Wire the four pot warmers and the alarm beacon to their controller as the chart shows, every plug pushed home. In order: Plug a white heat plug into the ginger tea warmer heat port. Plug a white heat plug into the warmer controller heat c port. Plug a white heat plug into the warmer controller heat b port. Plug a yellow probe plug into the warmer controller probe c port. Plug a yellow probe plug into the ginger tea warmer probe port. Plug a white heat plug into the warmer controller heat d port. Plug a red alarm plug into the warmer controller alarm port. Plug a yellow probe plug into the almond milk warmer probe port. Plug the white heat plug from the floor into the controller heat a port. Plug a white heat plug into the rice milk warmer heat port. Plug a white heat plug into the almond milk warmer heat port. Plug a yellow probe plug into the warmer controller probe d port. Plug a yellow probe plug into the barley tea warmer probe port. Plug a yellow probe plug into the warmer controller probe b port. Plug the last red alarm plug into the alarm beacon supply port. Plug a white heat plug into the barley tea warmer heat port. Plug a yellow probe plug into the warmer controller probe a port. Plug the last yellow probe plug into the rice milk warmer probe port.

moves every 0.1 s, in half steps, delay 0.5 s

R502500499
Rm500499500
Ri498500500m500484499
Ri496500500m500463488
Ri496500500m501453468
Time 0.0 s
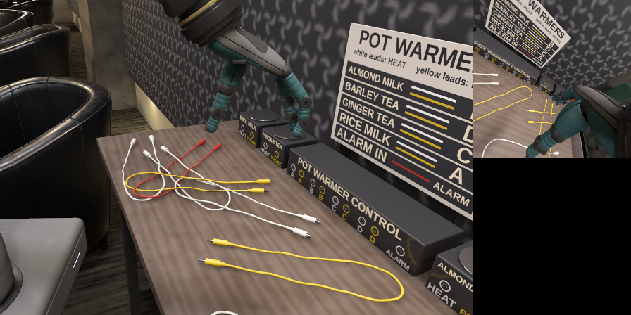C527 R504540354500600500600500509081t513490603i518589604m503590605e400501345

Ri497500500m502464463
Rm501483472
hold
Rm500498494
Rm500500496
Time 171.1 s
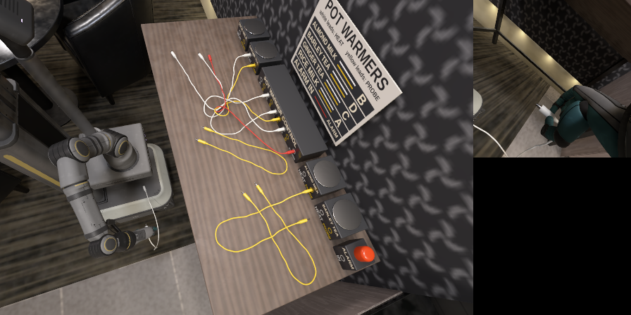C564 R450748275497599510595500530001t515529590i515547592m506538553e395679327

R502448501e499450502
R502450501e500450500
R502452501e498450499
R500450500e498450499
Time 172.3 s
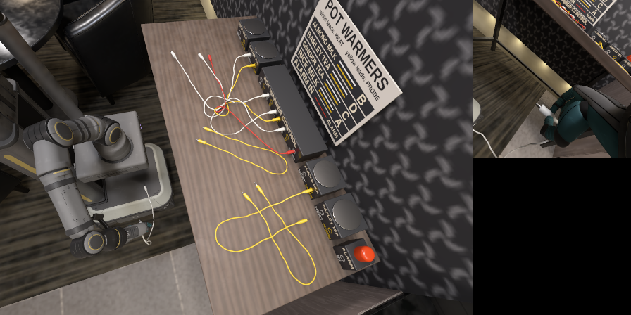C564 R450720275497599510595500530001t515529590i515547592m506538552e395652327

R502450501e499452502
R502454501e500452500
R502452501e500452500
R502452501e500452500
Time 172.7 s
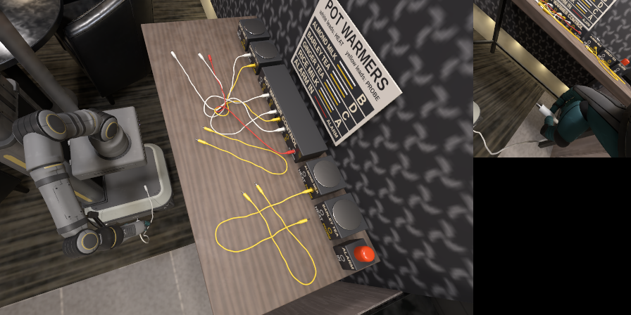C564 R450711275497599510595500530001t515529590i515547592m506538552e395642327

R502450501e499450502
R501448503e499450502
R499450502e499450502
R500452500e498452499
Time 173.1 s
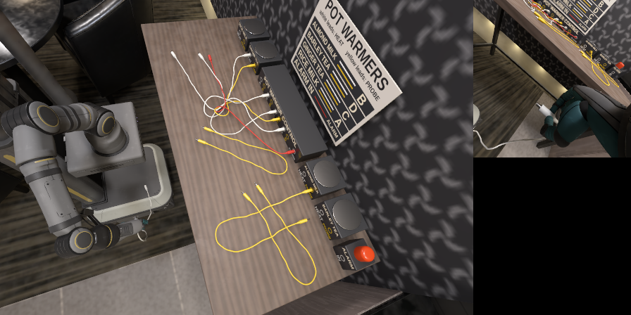C564 R450701275497599510595500530001t515529590i515547592m506538552e395633327

R502452501e500452500
R502452501e500452500
R502450501e499452502
R502452501e500452500
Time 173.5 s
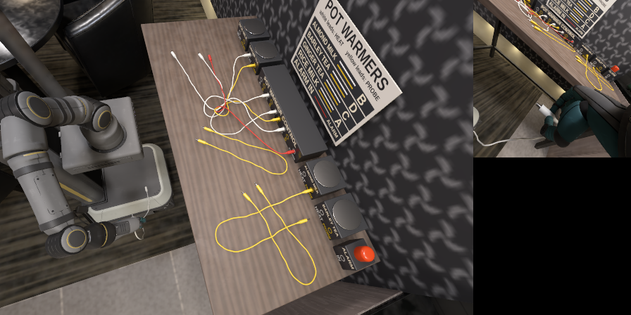C564 R450691275497599510595500530001t515529590i515547592m506538552e395624327

R502456501e500452500
R502462501e499454497
R502470501e499460497
R502476501e498472499
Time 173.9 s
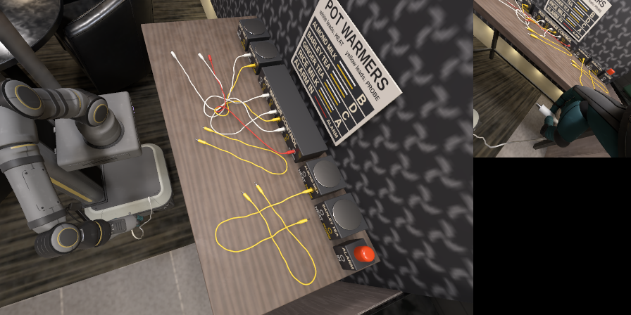C564 R450684275497599510595500530001t515529590i515547592m506538552e395615327

R502484501e499484502
Re499494502
hold
hold
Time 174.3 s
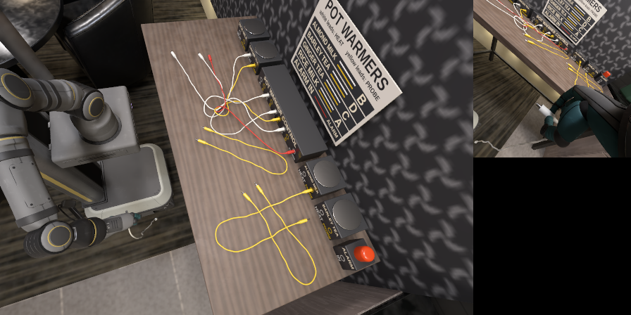C564 R450676275497599510595500530001t515529590i515547592m506538552e395607326

hold
hold
hold
hold
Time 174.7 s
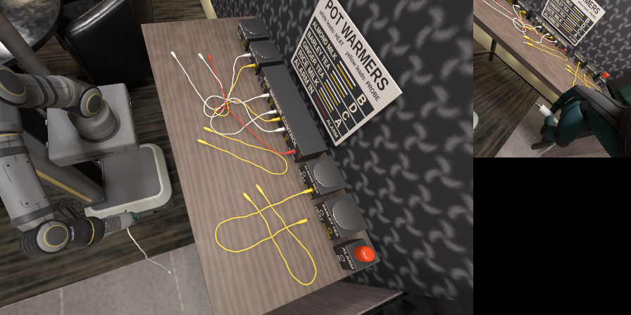C564 R450675275497599510595500530001t515529590i515547592m506538552e395605326

hold
R501494503
R501484503e499484502
R502470501e499470502
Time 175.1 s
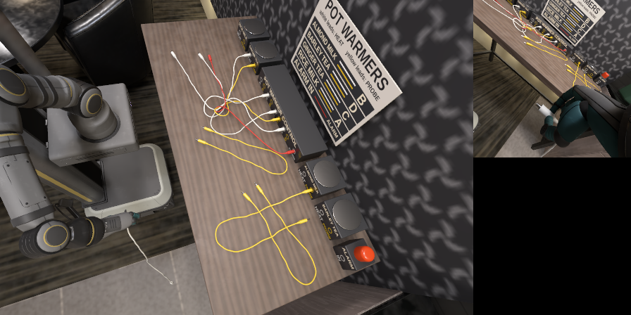C564 R450675275497599510595500530001t515529590i515547592m506538552e395605326

R502458501e500456500
R502446501e499450502
R502438501e501446504
R502442501e499448502
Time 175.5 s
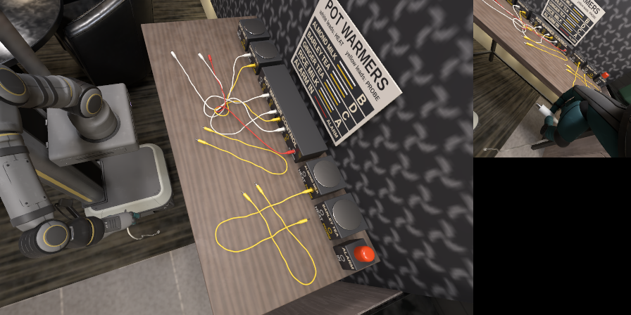C564 R450673275497599510595500530001t515529590i515547592m506538552e395604327

R502446501e499450502
R502452501e499452502
R502452501e499452502
R502452501e499452502
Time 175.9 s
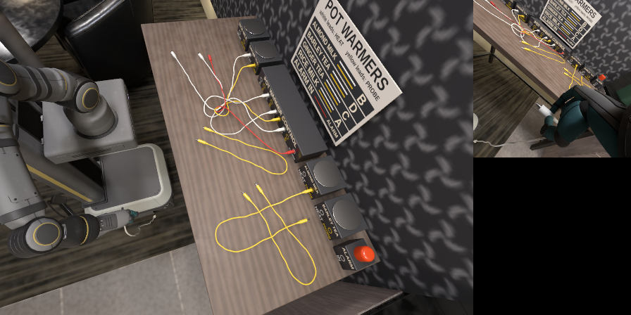C564 R450664275497599510595500530001t515529590i515547592m506538552e395595327

R502450501e499452502
R502454501t502515492i504483487e500452500
R502452501e500450500
R502450501e500450500
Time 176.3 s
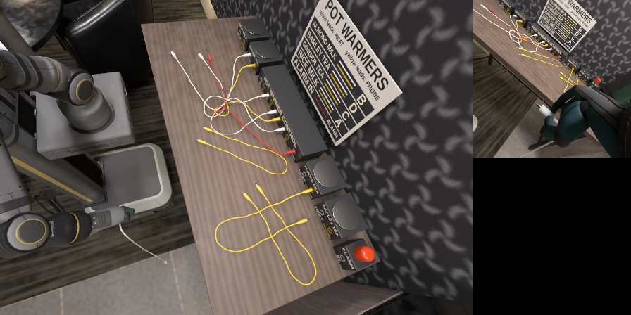C564 R450655275497599510595500530001t515529590i515547592m506538552e395586327

R502450501e499450502
R502450501e499450502
R502450501e499450502
R502456501e498452499
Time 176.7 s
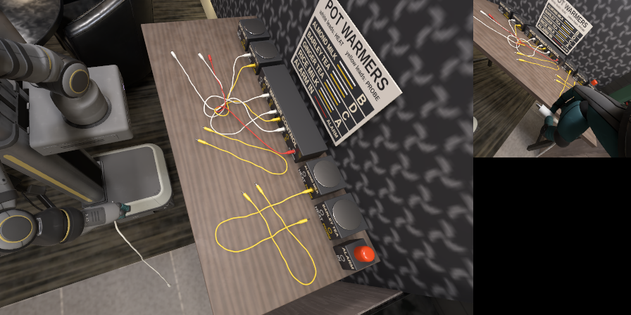C564 R450646275497599510595500530001t515529590i515547592m506538552e395577327

R501468503e497460497
hold
hold
R502498501
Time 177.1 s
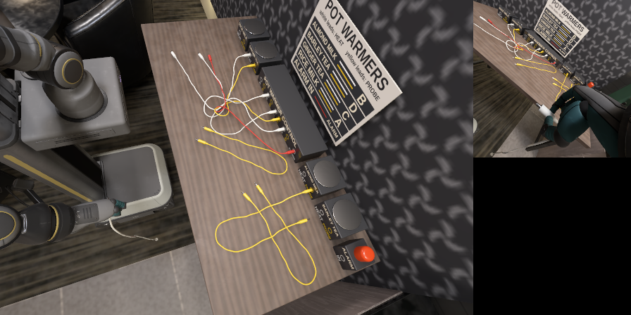C564 R450635275497599510595500530001t515529590i516547592m506538552e395568327

hold
hold
hold
hold
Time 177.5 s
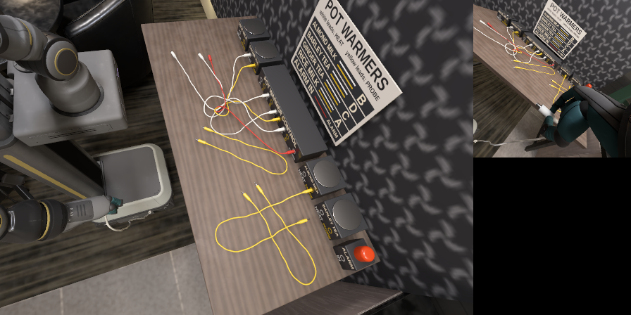C564 R450633275497599510595500530001t515529590i516547592m506538552e395563326

hold
hold
hold
hold
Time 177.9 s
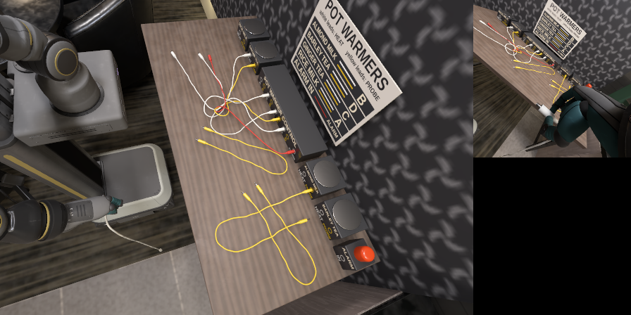C564 R450633275497599510595500530001t515529590i516547592m506538552e395563326

hold
hold
hold
hold
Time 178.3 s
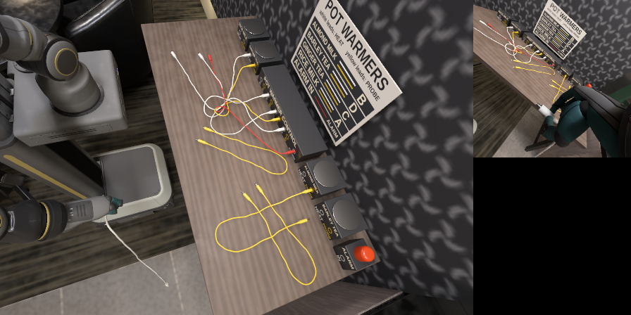C564 R450633275497599510595500530001t515529590i516547592m506538552e395563326

hold
hold
hold
hold
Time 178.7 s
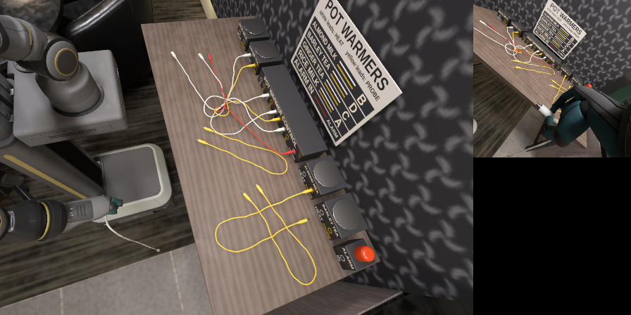C564 R450633275497599510595500530001t515529590i516547592m506538552e395563326

B502503500
B507512500
B515524500
R503496510497500501500 B523536500
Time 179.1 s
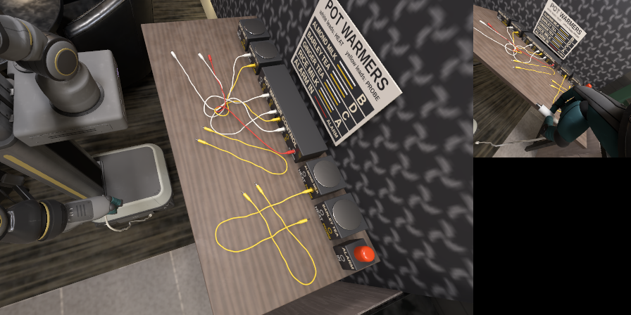C564 R450633275497599510595500530001t515529590i516547592m506538552e395563326

B528544501
B530547501
B529544500
R501500498 B524537500
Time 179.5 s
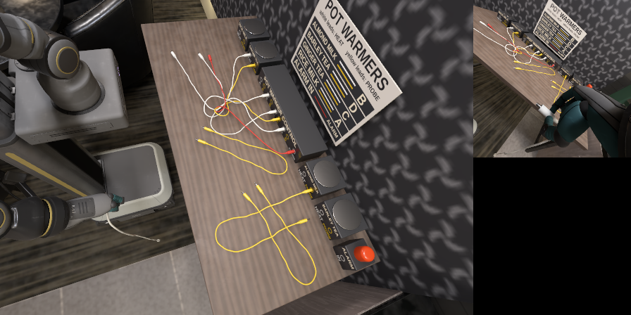C564 R452633282497599510595500530001t515529590i516547592m506538552e396563332

B517527500
B508513500
Rt501515493
hold
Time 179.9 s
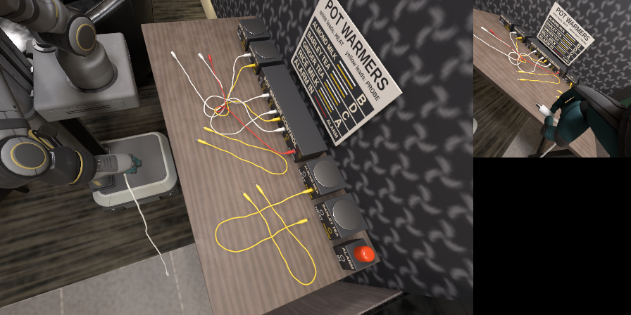C564 R458632306496599509595501530001t515529590i516547592m506538552e402563354

hold
hold
hold
hold
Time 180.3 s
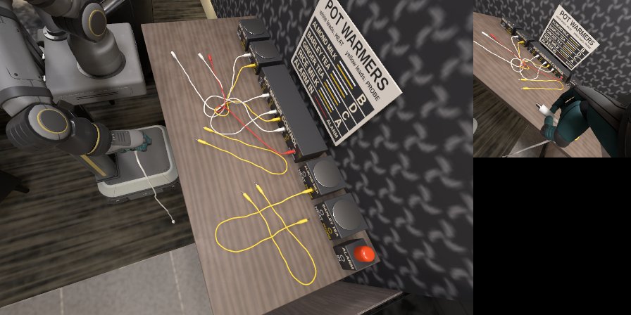C564 R459633311496599510595501530001t515529590i516547592m506538552e403563362

hold
hold
hold
hold
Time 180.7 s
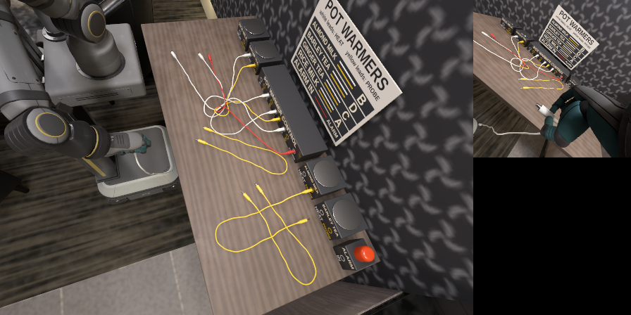C564 R459632311496599510595501530001t515529590i516547592m506538552e403563362

hold
hold
hold
hold
